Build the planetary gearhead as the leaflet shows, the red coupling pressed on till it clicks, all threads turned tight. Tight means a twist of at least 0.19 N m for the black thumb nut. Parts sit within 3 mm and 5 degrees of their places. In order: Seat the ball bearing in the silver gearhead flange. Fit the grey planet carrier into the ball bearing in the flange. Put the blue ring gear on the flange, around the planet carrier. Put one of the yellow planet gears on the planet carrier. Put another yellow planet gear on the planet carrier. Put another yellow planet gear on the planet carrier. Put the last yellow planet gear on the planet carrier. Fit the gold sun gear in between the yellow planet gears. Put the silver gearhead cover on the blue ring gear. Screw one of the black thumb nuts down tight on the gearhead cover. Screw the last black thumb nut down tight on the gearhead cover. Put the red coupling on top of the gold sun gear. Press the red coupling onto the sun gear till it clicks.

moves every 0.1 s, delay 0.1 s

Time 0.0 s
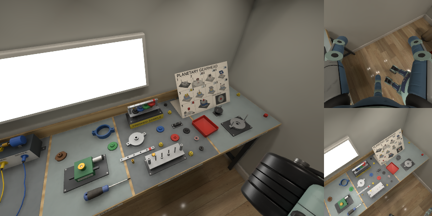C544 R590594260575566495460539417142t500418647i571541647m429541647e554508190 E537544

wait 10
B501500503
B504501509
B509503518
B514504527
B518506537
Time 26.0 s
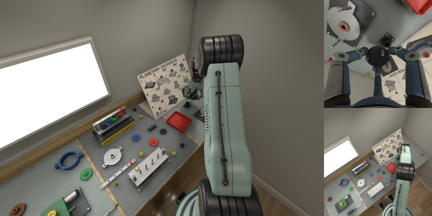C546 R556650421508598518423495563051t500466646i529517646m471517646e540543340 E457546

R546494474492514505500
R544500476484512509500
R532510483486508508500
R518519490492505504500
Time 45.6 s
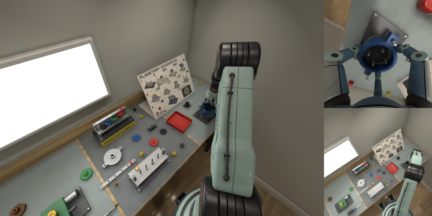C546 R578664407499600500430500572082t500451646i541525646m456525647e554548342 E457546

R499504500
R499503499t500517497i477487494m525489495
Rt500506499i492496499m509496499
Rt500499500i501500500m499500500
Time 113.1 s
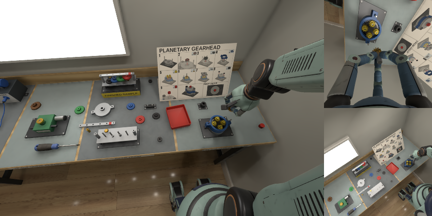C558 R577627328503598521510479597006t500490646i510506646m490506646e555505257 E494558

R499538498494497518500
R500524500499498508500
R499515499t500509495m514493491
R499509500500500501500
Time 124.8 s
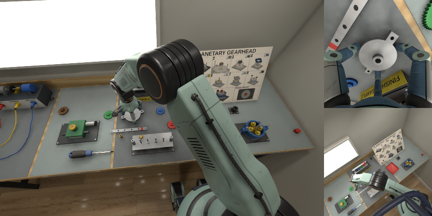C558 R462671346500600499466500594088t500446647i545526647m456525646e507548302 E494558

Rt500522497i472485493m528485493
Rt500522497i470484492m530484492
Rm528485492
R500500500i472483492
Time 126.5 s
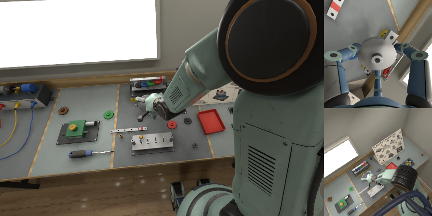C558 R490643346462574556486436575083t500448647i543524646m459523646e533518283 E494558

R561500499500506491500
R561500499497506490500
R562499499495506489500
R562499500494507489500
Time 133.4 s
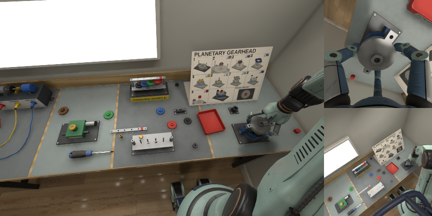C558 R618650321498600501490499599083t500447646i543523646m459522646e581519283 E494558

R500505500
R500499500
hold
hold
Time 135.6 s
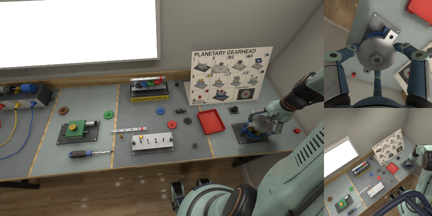C558 R618646321498600500490499599082t500447647i543523646m460522646e579517281 E494558

R500505500
R500505500
R500505500
R500504500
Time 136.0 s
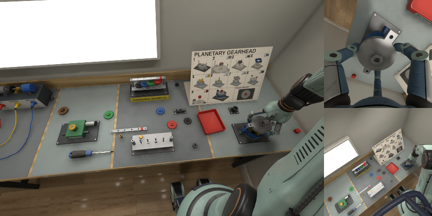C558 R618648321498600500491500600082t500447647i543523646m460522646e581518282 E494558

R500504500
R500504500t501523497m521485495
R500505500
R500506499
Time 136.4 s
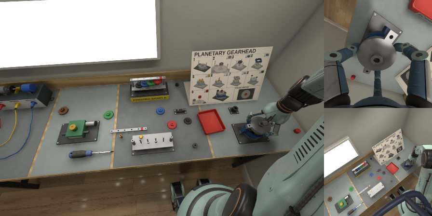C558 R618650321498600500491500600082t500447647i543523646m459522646e581519284 E494558

R500505499t501524496m521485494
R500504499
R500505499
R500505500
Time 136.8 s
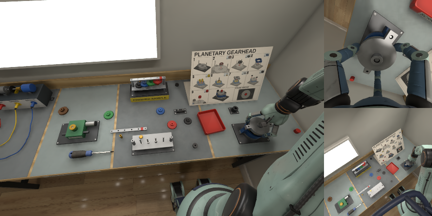C558 R618653321498600500490500600082t500447646i543523646m459522646e582520285 E494558

R500504500
R500504499t501522497
R500505499
R500504499t501523497i473480492
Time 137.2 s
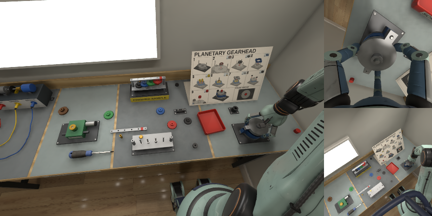C558 R618655321498600500490500600082t500447646i543523646m459522646e583522286 E494558

R500502499t501524497
R500502499t501512499i486490498m511492498
Rt500499500i500500501m501500500
Rt500498500i502501500m498501500
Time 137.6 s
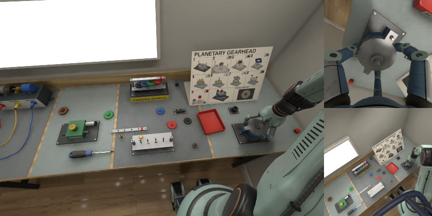C558 R618657321498600500490500600083t500447646i543523646m459522646e584522287 E494558

R500499500t500496500i503501500m497501500
Rt500494500i506503500m492504500
Ri505504500m491505500
Rt500501500i503503500m495504500
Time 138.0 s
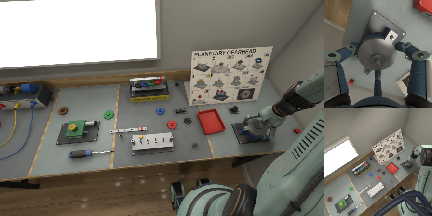C558 R618657321498600499491500600092t500443646i547526647m455525647e584522287 E494558

Rt500502500
Rt500502500
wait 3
R500489500
R500477500
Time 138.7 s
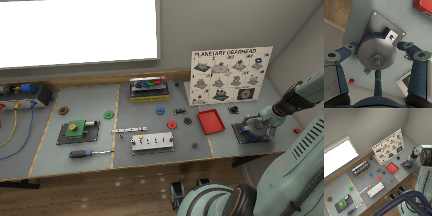C558 R618657321498600500491500600098t500443646i550528647m450529647e584522287 E494558

R499470499501500499500
R497467501502499498500t500505500i495498500m505497500
R489460506505498492500t500511500i490495500m510494500
R478457511510497486500t500511500i490495500m511494500
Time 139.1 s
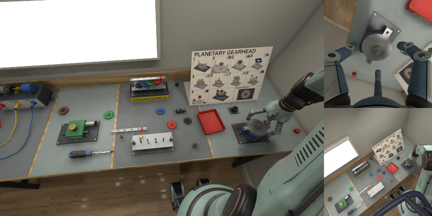C558 R618644321500600501490499599097t500444646i549528647m451528647e578516280 E494558

R463465518518495484500i490494500m510494500
R454478524523494486500t500511500i490494500m510494500
R450490527521493492500t500511500i490494500m510494500
R450497529515492499500t500512500i489494500m510494500
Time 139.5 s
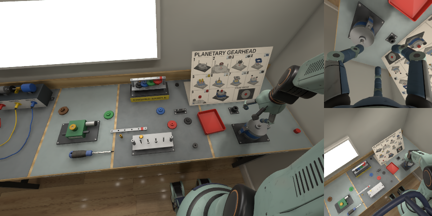C558 R604630330521594526481478596069t500456647i537521647m464521647e560507263 E494558

R449500531509492503500t500512500i489494500m511494500
R448501531504492505500t500512500i490494500m510494500
R447502531503491505500t500503499i495497498m505497498
R447502531503491505500t500510496i486492494m513492494
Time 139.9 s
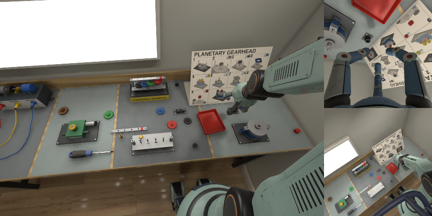C558 R583628343516589543471463588039t500472647i524514647m476514647e556506262 E494558

R447501531502491505500t500504499i495497498m505497498
R445501532501491505500t500511497i488493495m512493496
R446501532496492505500t500515494i483490490m517490491
R446501533489492504500t500499501i501500502m499501502
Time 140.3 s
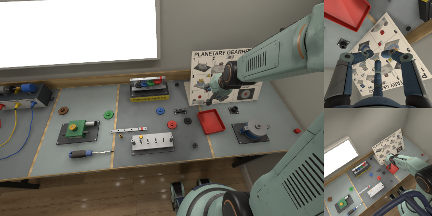C558 R560628356504588547462458583019t500480644i514508643m486508643e554508269 E494558

R447501534480493501500t500491504i512507506m488507506
R449501536474495498500t500489505i513508507
R451501538477496494500
R456502539485497493500
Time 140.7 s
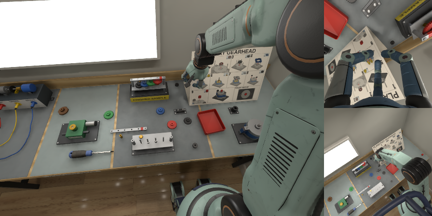C558 R537628370500598521455481587024t500479646i517510645m483510646e548517287 E494558

R465501543492498495500
R476501548
R495509545
R510518537
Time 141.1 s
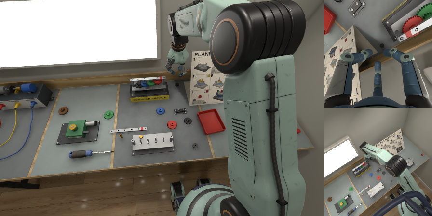C558 R522629389507600505451499587029t500477646i520511647m480511646e539536307 E494558

R513524525
R509526514
R504528508
R503529505
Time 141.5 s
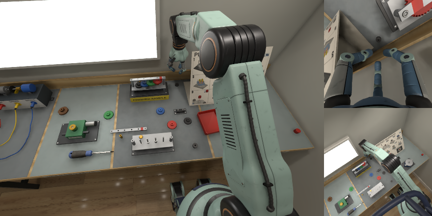C558 R525639400507600506451498587029t500477646i520511647m480511646e539548316 E494558

R502529504
R502527502
R501525501
R500520500
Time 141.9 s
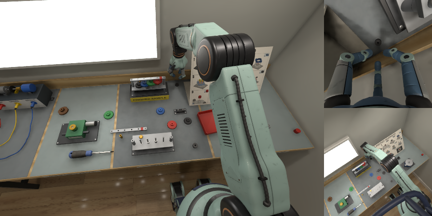C558 R526652402507600506451498587029t500477646i520511647m480511646e539555320 E494558

R500513500
R500507500
hold
R500501500
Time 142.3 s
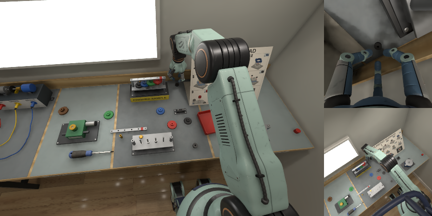C558 R527658402507600507451498587029t500477646i520511647m480511646e539558321 E494558

hold
hold
hold
R500509500
R500517499
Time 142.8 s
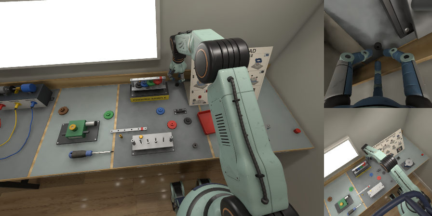C558 R527658402507600507451497587029t500477646i520511647m480511646e539558322 E494558

R501520500
R501520500
R500520500
R500518500
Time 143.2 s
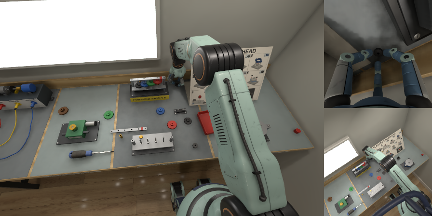C558 R527667402507600506451498587029t500477646i520511647m480511646e539562323 E494558

R500511500
hold
R500501500t500505500i496498500m504498500
hold
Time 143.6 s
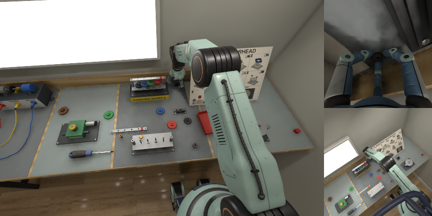C558 R527671402507600507451498587029t500477646i520511646m480511646e538565325 E494558

Rt500505500i496498500m504498500
Rt500505500i496498500m502499500
Rt500501499i499500499
Rt500504498i493497497m507496497
Rt500508496i489494494m512492494
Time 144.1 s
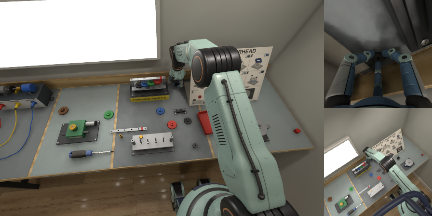C558 R527671402507600507451497587022t500482647i517509647m482511647e538565325 E494558

Rt500510495i487492493m514491492
Rt500510495
Ri488493494m513493493
hold
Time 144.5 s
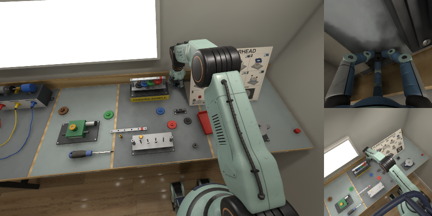C558 R527671402507600506451498587019t500483646i515509646m484509646e538565324 E494558

hold
R500488500
R500476500
R500470499
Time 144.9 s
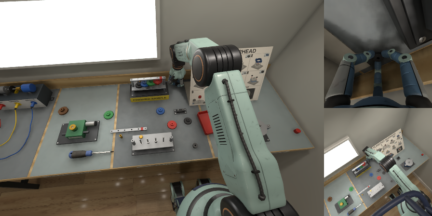C558 R527668402507600507451497587019t500483646i515509646m484509646e538564324 E494558

R500471498
R499471496501500500500
R497472490503498501500
R494473481509496505500
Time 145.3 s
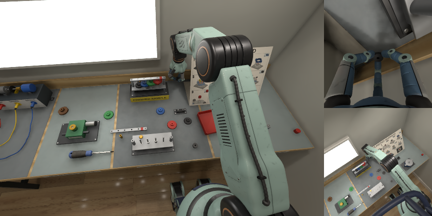C558 R526655401506599508451496587019t500483646i515509646m484509646e539556320 E494558

R493474473516494509500
R496474466524493509500
R502477464529493508500
R510481462531493505500
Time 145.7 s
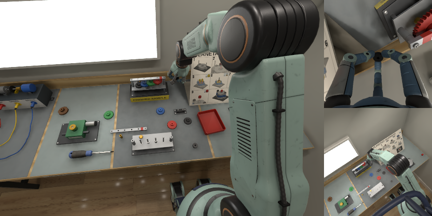C558 R524643389493593537445465576019t500483646i515509646m484509646e542532304 E494558

R522485462530493500500i489492494m513494493
R534489462521492493500
R544493464510493486500
R550497468503493483500
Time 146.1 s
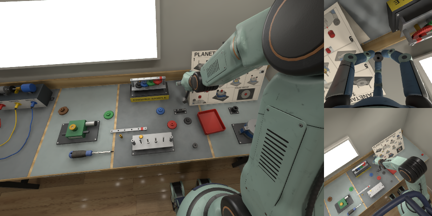C558 R535636373490573567435444551019t500483646i516508646m485510646e548517287 E494558

R553500470500492481500
R554501472498492480500
R554501472496493479500
R555501472494493479500
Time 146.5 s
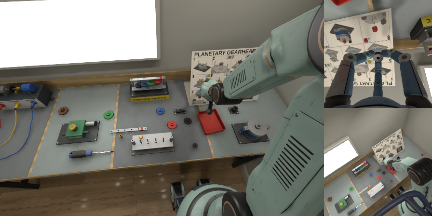C558 R558636360502574567416465542019t500483646i516508646m485510646e554512279 E494558

R555501472493492479500
R555501472491492479500i487493494m512492494
R556501472489492480500
R556501472488492482500
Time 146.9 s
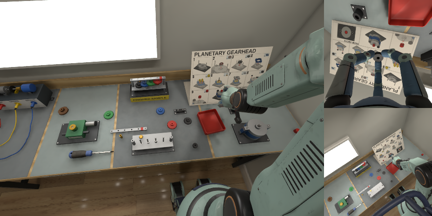C558 R582636347517578560405496532019t500483646i516508646m485509646e558510272 E494558

R556501472486493483500
R555500473483493486500
R554500474479493490500
R546501479479495496500
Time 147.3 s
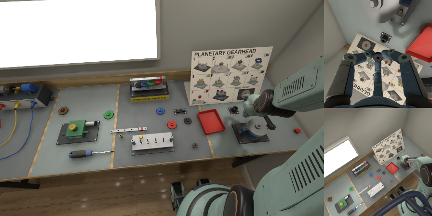C558 R605636335528585545404523517019t500483646i515508646m484509646e562509269 E494558

R534501485480497502500
R529500488481497506500
R530504486483496509500
R534510484486494515500
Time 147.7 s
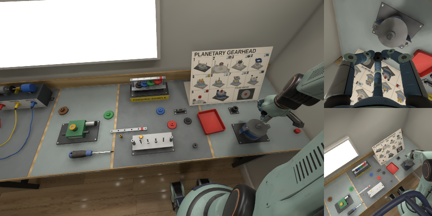C558 R620637328522595521402521504019t500483646i515508646m484509646e568510271 E494558

R534515485490493519500
R525518489494494514500
R512519494498497506500
R504514497499498502500
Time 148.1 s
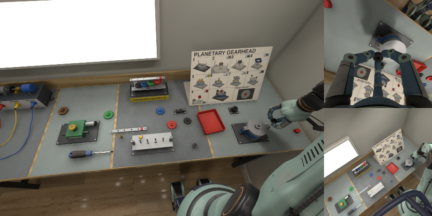C558 R630644322498600509400499494019t500483646i515508646m484509646e583517278 E494558

R502508499
R501505500
hold
hold
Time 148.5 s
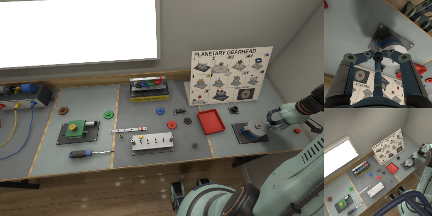C558 R631647321497600509400498493019t500483646i515508646m484509646e587520281 E494558

hold
hold
R500501500500500501500
R500503500499500501500
R500505501
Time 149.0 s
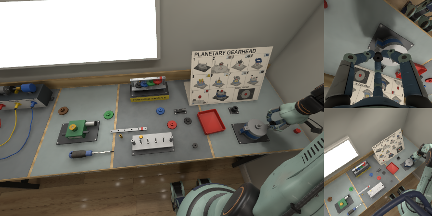C558 R631647321497600509400497493019t500483646i515508646m484509646e587520281 E494558

R499506501499500500500
R499505501
R500505500
R500506500
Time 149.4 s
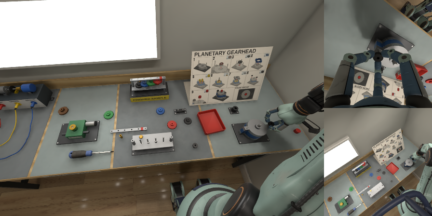C558 R631649321496600507400497493019t500483646i515508646m484509646e588521282 E494558

R500505500
hold
R500502500
R499502500
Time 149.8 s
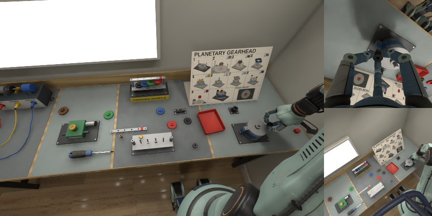C558 R631651321497600507400497493019t500483646i515508646m484508646e589522283 E494558

R499502500
Ri489493494m513495494
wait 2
Rt500506498i493496497m508497497
Rt500501500i499499500m501499500
Rt500498500i501501500m498501500
Rt500497500i503502500m497502500
hold
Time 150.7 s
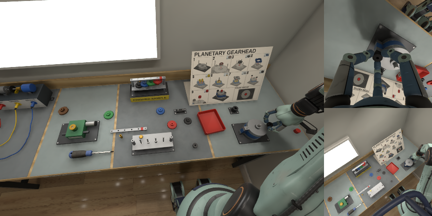C558 R631652322497600507400497493022t500480647i516508646m482508647e589522283 E494558

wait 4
Ri501500500
Rt500499500i501501500m500501500
Ri501502500
Rt500499500
R500500500498494499500t500505500i497499501m504498500
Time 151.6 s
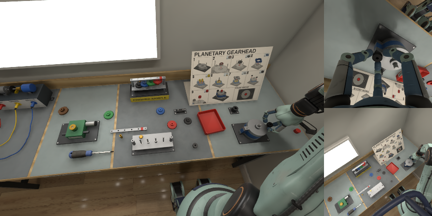C558 R631652322497600507400497493028t500478647i519511646m480511646e589522283 E494558

R499500501495481497500
R498501502494482496500t500505500i496498500m504498500
R498501501496508498500t500500499i495497500m505498500
R499500500499534500500i495497500m502499500
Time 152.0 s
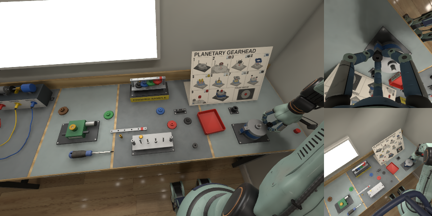C558 R631652322500600501403500477022t500480647i516509647m484509647e588523285 E494558

R499500500500550501500t500505498i497499498m502498498
R500501500500556501500t500510497i493497496m507495496
R500501500500559501500t500514495i488495493m512492493
R499500500500558500500t500513495i487493493m513491493
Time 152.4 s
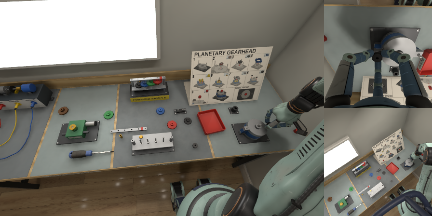C558 R631652322500600500414500551020t500481647i515508646m485509646e588523285 E494558

R499500500500558500500
R499500500501559501500m514491492
R499500499501559501500
R499500499501559501500
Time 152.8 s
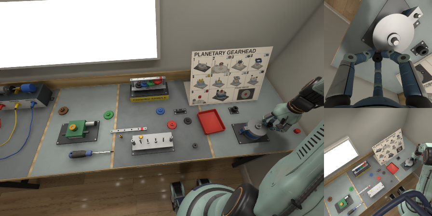C558 R631652322500600500485500599019t500482647i514509646m485509646e588523285 E494558

R499500499500559501500
R499500499500559501500m513490492
R498500500500559501500
R498499499501559500500
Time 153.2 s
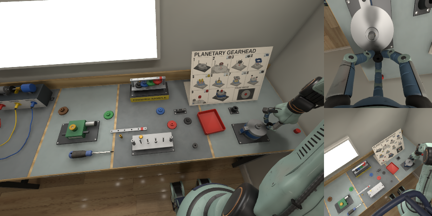C558 R631652322500600500568500573019t500483646i514509646m485510646e588523285 E494558

R499500499501558500500
R499500499501559501500i487491492m513488492
R499499499500559501500
R498499499500559501500
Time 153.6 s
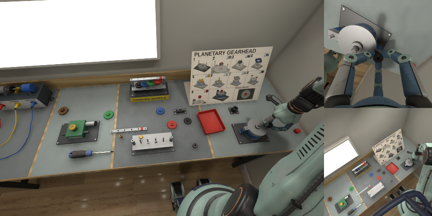C558 R631652322500600500600500493019t500483646i515510647m485510646e588523285 E494558

R498500500501558501500
R498500499501559501500
R498499499500559500500
R498499500500555500500t500506498i491495496m507493496
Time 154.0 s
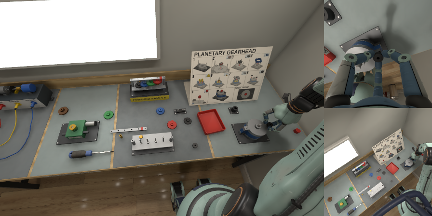C558 R631652322500600500557500418019t500483647i516509647m486510646e588523285 E494558

R498499500500549501500t500501499i498500499m501499499
R498499500500537501500t500499500i501501500m498501500
R499500500500519500500t500497499i502502499m496502500
Rt500497499i502503499m495502500
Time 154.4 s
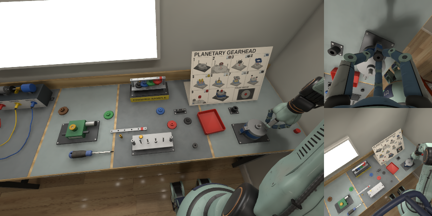C558 R631652322500600500496500400023t500481647i519509647m485511646e588523285 E494558

Rm497501500
hold
R500500500500494500500t500499500m499500500
R500500500500479500500
